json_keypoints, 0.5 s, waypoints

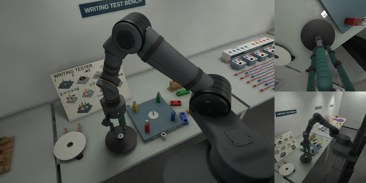R 478 210 107, -1 -1 -100, 0 -100 1, 46. Base. Camera -23 296 786, 70 -27 -66, -42 -90 -7
{"arm": {"points": [479.2, 211.1, 227.1, 478.5, 243.2, 106.9, 478.3, 177.7, 107.3]}, "base": [0.0, 0.0, 0.000]}

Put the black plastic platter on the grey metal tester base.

{"arm": {"points": [481.1, 213.8, 164.1, 480.9, 246.7, 44.2, 480.8, 181.2, 44.1]}, "base": [0.0, -0.1, 0.000]}
